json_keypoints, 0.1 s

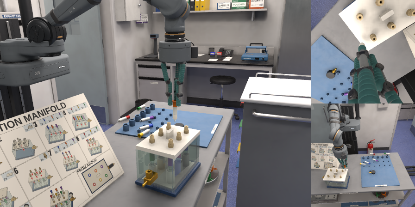R 673 59 229, 0 0 -100, 3 -100 0, 17. Base. Camera 967 -757 509, -39 87 -31, 92 40 -3
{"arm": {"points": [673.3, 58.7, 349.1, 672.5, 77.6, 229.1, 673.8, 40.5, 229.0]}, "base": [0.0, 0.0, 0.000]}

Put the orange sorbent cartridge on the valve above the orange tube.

{"arm": {"points": [696.2, 12.6, 359.1, 696.0, 27.7, 239.1, 697.0, -2.6, 239.1]}}
